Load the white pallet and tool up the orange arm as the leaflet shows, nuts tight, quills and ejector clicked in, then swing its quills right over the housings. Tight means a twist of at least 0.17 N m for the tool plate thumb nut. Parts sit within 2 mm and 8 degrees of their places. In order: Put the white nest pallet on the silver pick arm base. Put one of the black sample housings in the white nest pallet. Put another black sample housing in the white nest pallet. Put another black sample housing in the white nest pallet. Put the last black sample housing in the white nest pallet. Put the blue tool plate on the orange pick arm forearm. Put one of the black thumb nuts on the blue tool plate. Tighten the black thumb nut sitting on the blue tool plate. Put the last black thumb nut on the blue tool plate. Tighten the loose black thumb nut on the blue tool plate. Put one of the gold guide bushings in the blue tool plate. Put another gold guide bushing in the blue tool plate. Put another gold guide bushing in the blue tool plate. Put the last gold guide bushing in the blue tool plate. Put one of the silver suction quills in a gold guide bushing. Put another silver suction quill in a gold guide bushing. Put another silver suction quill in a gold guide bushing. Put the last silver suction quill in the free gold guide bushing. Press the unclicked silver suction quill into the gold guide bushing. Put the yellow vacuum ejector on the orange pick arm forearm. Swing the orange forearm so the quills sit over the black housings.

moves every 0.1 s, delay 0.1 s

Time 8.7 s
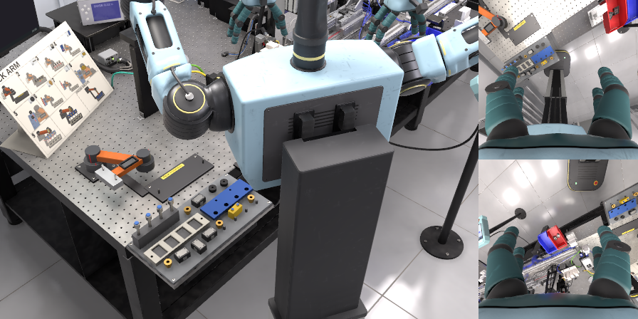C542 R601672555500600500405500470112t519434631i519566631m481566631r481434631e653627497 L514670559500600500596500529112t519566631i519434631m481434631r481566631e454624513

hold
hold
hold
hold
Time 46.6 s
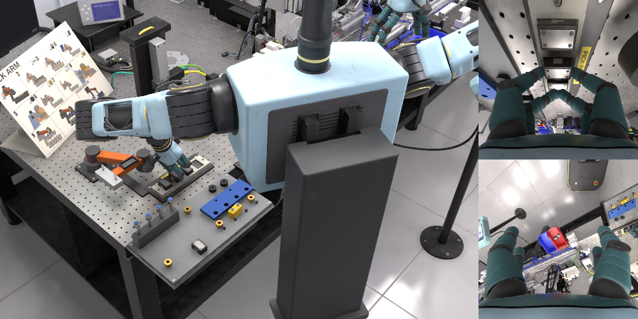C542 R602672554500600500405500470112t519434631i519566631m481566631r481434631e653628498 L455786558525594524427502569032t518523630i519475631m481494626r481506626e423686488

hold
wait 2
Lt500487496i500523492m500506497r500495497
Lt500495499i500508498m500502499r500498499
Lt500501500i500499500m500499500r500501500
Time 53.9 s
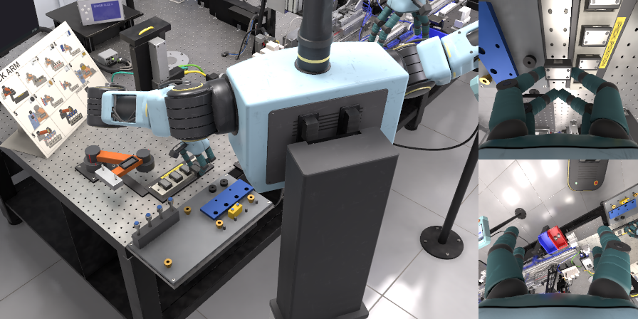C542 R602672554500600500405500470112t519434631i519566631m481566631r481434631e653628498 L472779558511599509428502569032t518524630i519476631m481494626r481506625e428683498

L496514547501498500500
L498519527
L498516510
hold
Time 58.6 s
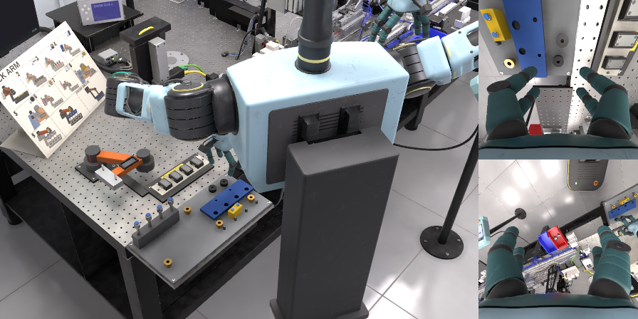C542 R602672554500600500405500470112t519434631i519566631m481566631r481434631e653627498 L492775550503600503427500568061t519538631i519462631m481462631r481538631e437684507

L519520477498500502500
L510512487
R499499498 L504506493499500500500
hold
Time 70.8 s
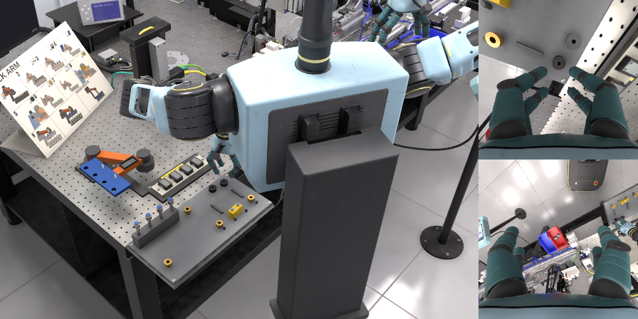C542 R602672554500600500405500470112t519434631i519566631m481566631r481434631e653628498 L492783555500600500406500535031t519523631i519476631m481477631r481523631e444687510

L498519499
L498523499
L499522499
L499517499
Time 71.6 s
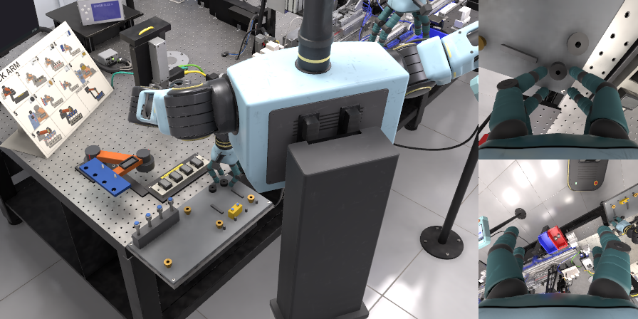C542 R602672554500600500405500470112t519434631i519566631m481566631r481434631e653628498 L491792555500600499406500535031t519523631i519476631m481477631r481523631e448692510

Lt500488500i500512500m500512500r500488500
Lt500491500i500509500m500509500r500491500
Lt500498499i500505498m500505498r500495498
Lt499494496i500513494m500509495r500491495
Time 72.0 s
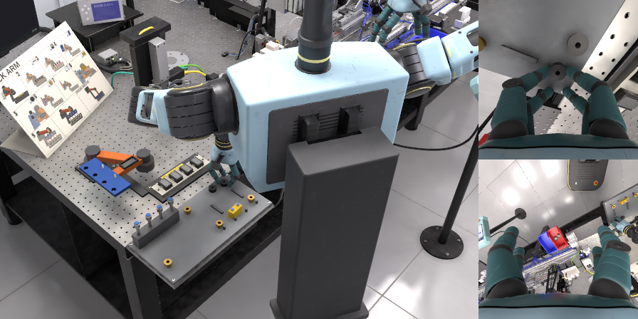C542 R602672554500600500405500470112t519434631i519566631m481566631r481434631e653628498 L491792555500600500406500535020t519517632i519481632m481486631r481514631e448692510

Lt499489494i500520491m500515492r500485492
Li500518492m500513494r500487494
Lt500487495i500519492m500509496r500491496
Lt501488496
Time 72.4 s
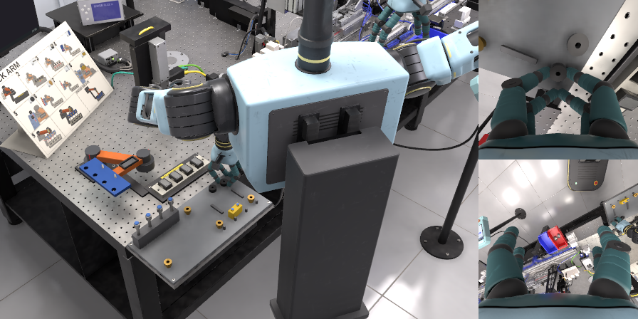C542 R602672554500600500405500470112t519434631i519566631m481566631r481434631e653628498 L491792555500600500406500535018t518517630i519483631m481494627r481506627e448692510

hold
hold
hold
hold
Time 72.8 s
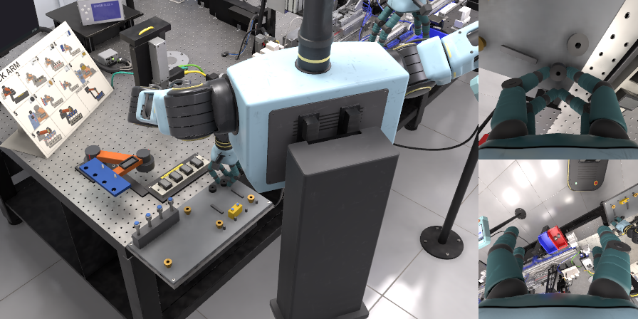C542 R602672554500600500405500470112t519434631i519566631m481566631r481434631e653628498 L491792555500600500406500535018t519517630i519483631m481494627r481506627e448692510

L499500499
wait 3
L498490498
L495481498501499500500
L485473496501494500500
L473471493500488500500
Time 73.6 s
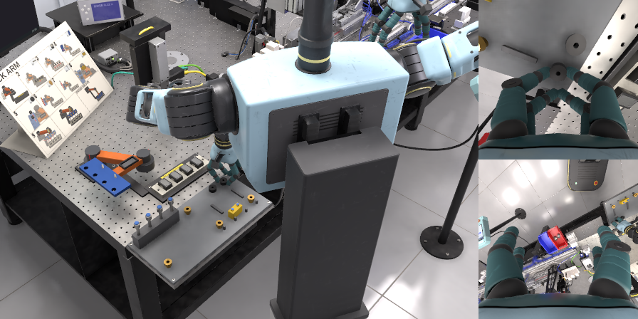C542 R602672554500600500405500470112t519434631i519566631m481566631r481434631e653628498 L491790554500600500406500535018t519517630i519483631m481494627r481506627e446691510

L460474490500482499500
L451478488500478499500e463481478
L445482487499476499500
L443483487499475500500
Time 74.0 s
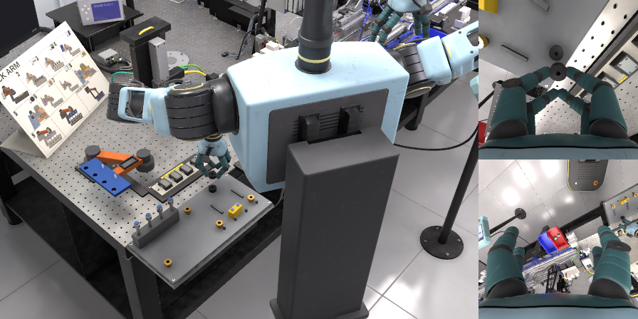C542 R602672554500600500405500470112t519434631i519566631m481566631r481434631e653628498 L480781552500600501402500519018t519517630i519483631m481494627r481506627e435686505

L443483486499474500500
L443483486500474500500
L443483486500474500500
L443483486500474500500
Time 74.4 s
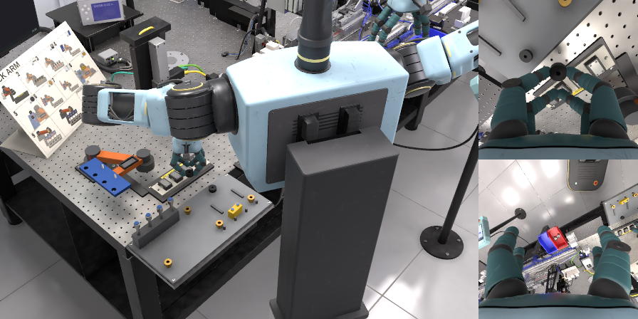C542 R602672554500600500405500470112t519434631i519566631m481566631r481434631e653627498 L462776548500600500400500491018t519517630i519483631m481494627r481506627e424680495

L443483486499474500500
L444484486499475500500
L444484487499475500500e485485472
L444484487500474500500e487485474
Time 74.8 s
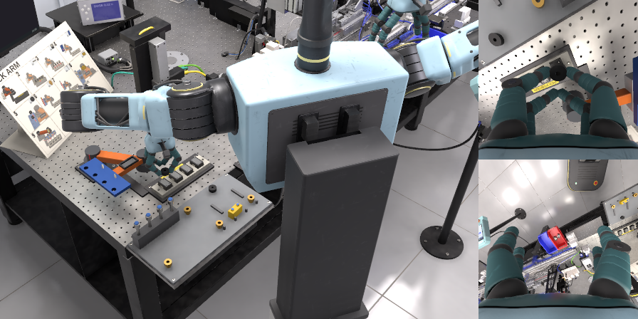C542 R602672554500600500405500470112t519434631i519566631m481566631r481434631e653627498 L443771544501600500407501462018t519517630i519483631m481494627r481506627e417676484

L443483487500474500500
L444483486500474500500
L443483487500475500500
L446485487500475500500
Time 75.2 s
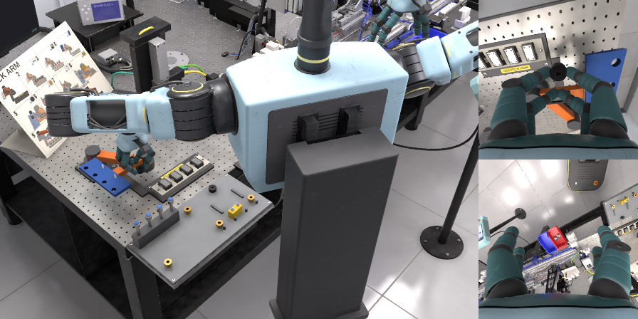C542 R602672554500600500405500470112t519434631i519566631m481566631r481434631e653628498 L425765541501600500422501437018t519517630i519483631m481494627r481506627e413671475

L457493489500478500500
L470501492500482500500
L484505495500488500500
L493503498
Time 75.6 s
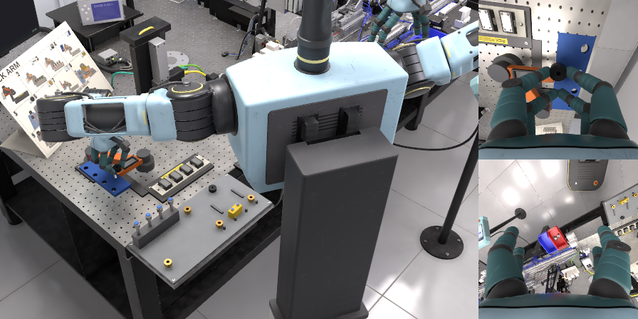C542 R602672554500600500405500470112t519434631i519566631m481566631r481434631e653628498 L410763537502600501440501420018t519517630i519483631m481494627r481506627e412670470

hold
hold
L500499499500500501500
hold
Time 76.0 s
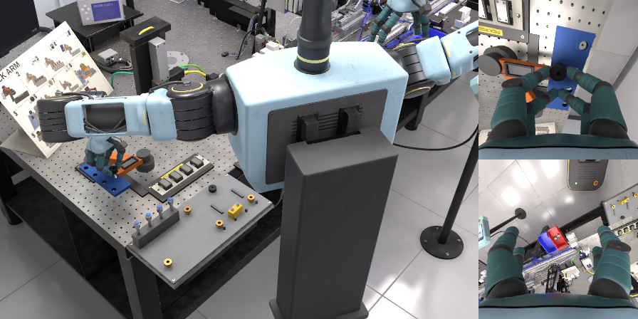C542 R602672554500600500405500470112t519434631i519566631m481566631r481434631e653628498 L408763537502600501445501416018t519517630i519483631m481494627r481506627e412670470

hold
hold
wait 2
L502499499
hold
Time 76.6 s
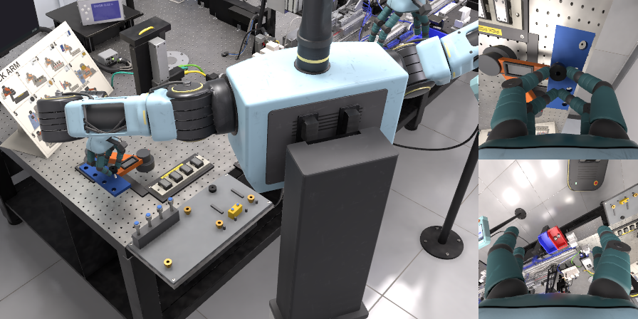C542 R602672554500600500405500470112t519434631i519566631m481566631r481434631e653628498 L408763537501600501445501416018t519517630i519483631m481494627r481506627e412670470

hold
hold
L501502499
L501504499500500499500
L501505499
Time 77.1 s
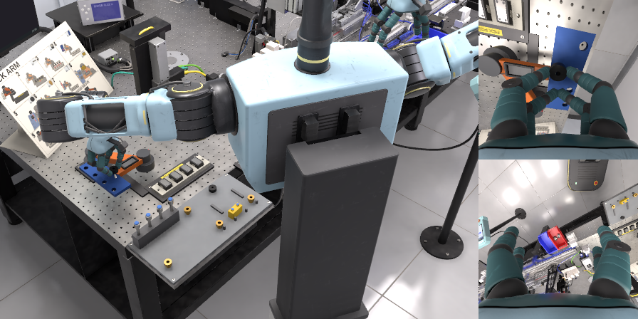C542 R602672554500600500405500470112t519434631i519566631m481566631r481434631e653628498 L408764537501600501445501416018t519517630i519483631m481494627r481506627e412670470

L501504499
L500504499
L500505499
L500505499
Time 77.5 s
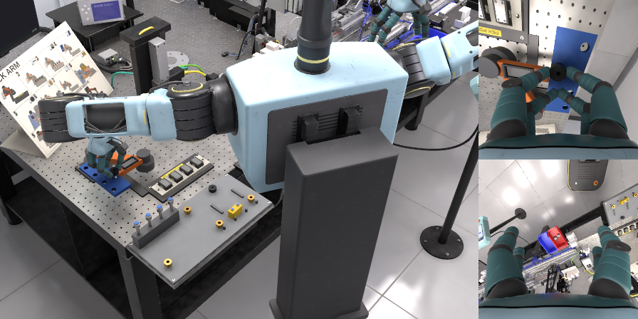C542 R602672554500600500405500470112t519434631i519566631m481566631r481434631e653628498 L408765537502600500445501416018t519517630i519483631m481494627r481506627e412671471

L501505499
L501504499
L500504499
hold
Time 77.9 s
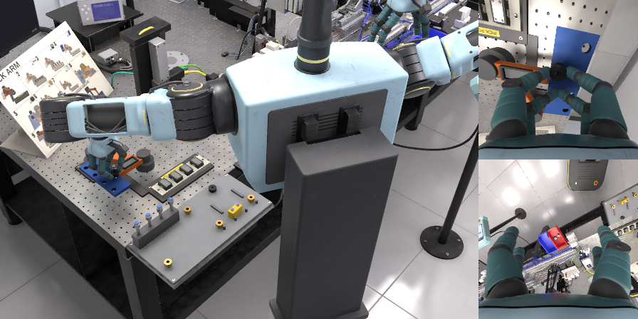C542 R602672554500600500405500470112t519434631i519566631m481566631r481434631e653628498 L408767537502600500445501416018t519517630i519483631m481494627r481506627e412672472

hold
hold
hold
L502501501500515501500
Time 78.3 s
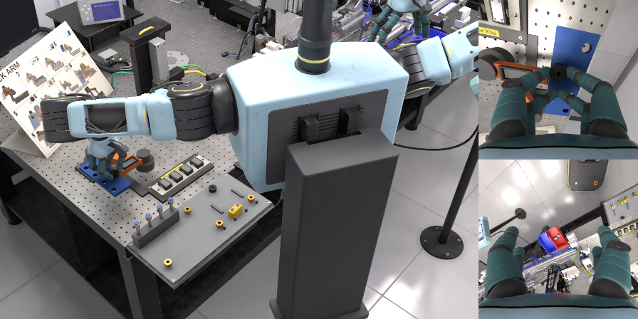C542 R602672554500600500405500470112t519434631i519566631m481566631r481434631e653628498 L408767537502600501445501416018t519517630i519483631m481494627r481506627e412672472

L504500503500531502500t499489497m500506498r500494498
L507500504500551502500
L510500505500565501500t500490497i500518493r500495498e502500507
L512501504500573501500m500505498e501497508
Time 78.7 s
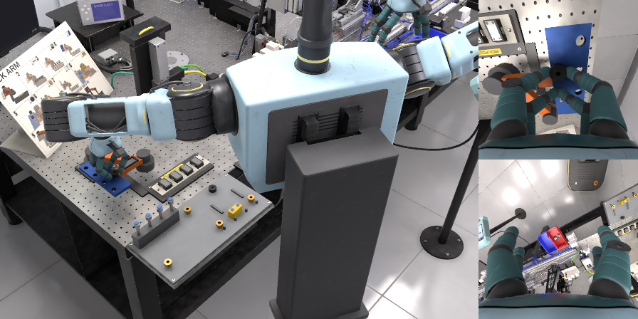C542 R602672554500600500405500470112t519434631i519566631m481566631r481434631e653628498 L409767538500600500419500441018t518517631i519483631m481494627r481506627e413672473

L513501502500577500500i500517493
L513501498500578500500
L513501496500579500500
L511501493500579500500
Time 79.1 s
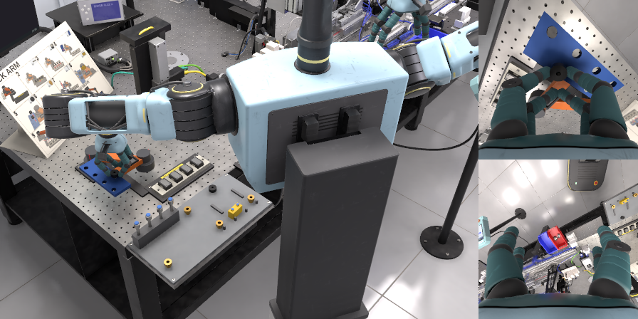C542 R602672554500600500405500470112t519434631i519566631m481566631r481434631e653628498 L413767539500600500402500522018t519517631i519483631m481494627r481506627e413671474

L510501491500579500500
L508501489500579500500
L506501487500579500500
L503501486500579499500e498496493
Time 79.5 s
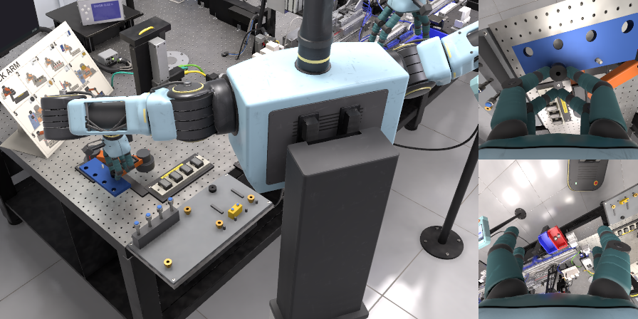C542 R602672554500600500405500470112t519434631i519566631m481566631r481434631e653628498 L416767536499600500455500589018t519517631i519483631m481494627r481506627e412671473

L500501486500579499500e498495493
L497501487500580499500
L495501487500579500500
L492501489500579500500
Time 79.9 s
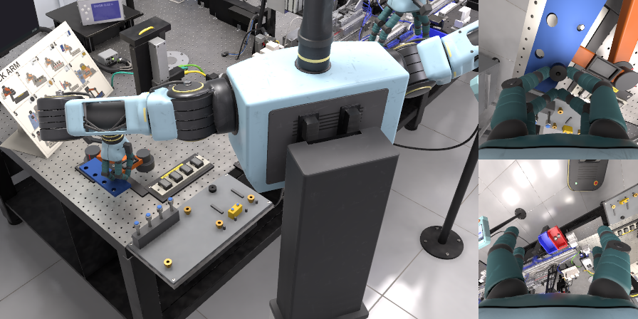C542 R602672554500600500405500470112t519434631i519566631m481566631r481434631e653627498 L417767532500600500540500592018t519517631i519483631m481494627r481506627e412669470

L490501491500579500500
L489501493499579500500
L488501496499579500500
L488501498500579500500e500499502
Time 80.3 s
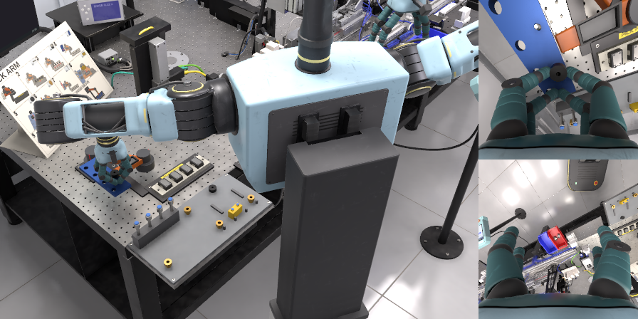C542 R602672554500600500405500470112t519434631i519566631m481566631r481434631e653627498 L414767530500600500596500528018t519517631i519483631m481494627r481506627e411669467

L488501501500579500500e500498504
L488501504500579500500e500498507
L490501506500578500500
L492501507500570500500
